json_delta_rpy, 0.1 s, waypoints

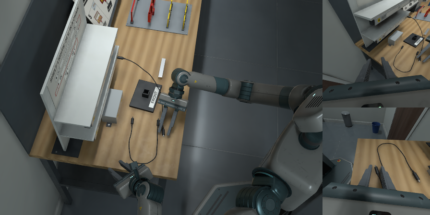R 557 54 837, -23 71 -67, 95 31 0, 32. L 553 373 1026, 74 -18 -64, -23 -97 0, 38. Base. Camera 149 732 2371, 28 -43 -86, -79 -61 5

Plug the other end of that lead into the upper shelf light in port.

{"right": {"position": {"x": 3.3, "y": -7.0, "z": 0.0}, "rotation": {"roll": -0.3, "pitch": -0.4, "yaw": -0.1}}, "left": {"position": {"x": 0.5, "y": -0.4, "z": 0.2}, "rotation": {"roll": -0.1, "pitch": 0.4, "yaw": 0.2}}, "base": {"forward": 0.4, "left": 0.2, "turn_left": 0.0}}
